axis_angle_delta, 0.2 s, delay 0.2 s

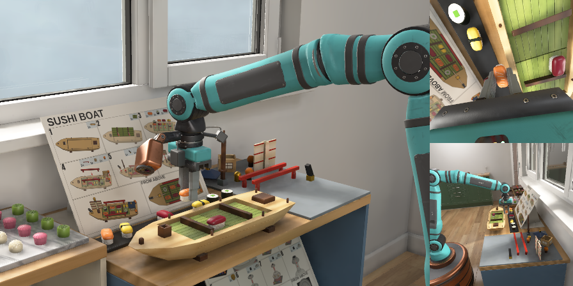R 720 164 84, 0 0 -100, -100 -1 0, 24. Camera -448 1063 596, 74 -62 -25, -64 -77 2

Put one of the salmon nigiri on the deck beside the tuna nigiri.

position: -6.8 2.4 0.8; rotation: 0.07 -0.03 1.00 5.4; gripper: 2.3
